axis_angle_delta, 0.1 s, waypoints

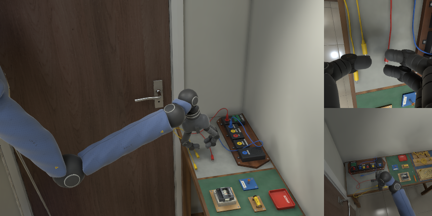R 874 -128 61, 26 2 -97, 94 -24 24, 21, tips 0 -22 159, 15 20 160, -15 21 160. Base. Camera 309 -1303 1092, 27 80 -54, 94 -34 -4

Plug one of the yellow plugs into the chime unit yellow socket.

position: -4.1 -3.3 -1.8; rotation: -0.16 0.77 0.61 16.2; gripper: 2.1; thumb: 0.0 -0.1 0.0; index: 0.0 0.0 0.0; middle: 0.0 0.0 0.1
base: -0.1 0.0 0.0
